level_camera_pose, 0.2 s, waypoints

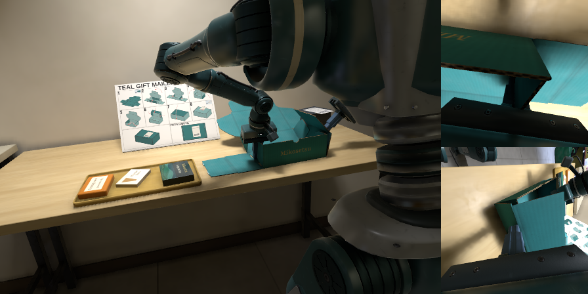R 352 295 956, -71 69 -12, -69 -72 -10, 0. L 100 363 921, -5 95 31, -99 0 -16, 3. Base. Camera 380, -3 33 94, 100 8 0
R588574489429569488431428490000 L525591480495595531401500484003 B500500500

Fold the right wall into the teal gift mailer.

L525595479493594532401498484001
